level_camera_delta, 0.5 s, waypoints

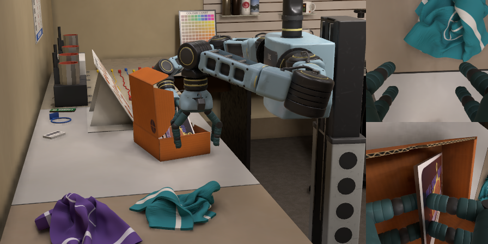R -36 498 1804, 20 76 -61, 23 -65 -73, 1, tips 19 -11 106, 19 6 105, -19 8 105, -19 -8 105. L 27 409 1337, 0 100 0, -99 0 -13, 81, tips 19 49 131, 19 -48 131, -19 -48 131, -19 48 131. Base. Camera 575, 0 26 97, 100 2 0

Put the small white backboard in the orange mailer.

R497523509510500503504t500497500i500502500m500503500r500497500 L500500500500500500499t500500500i500500500m500499500r500500500 B500500500
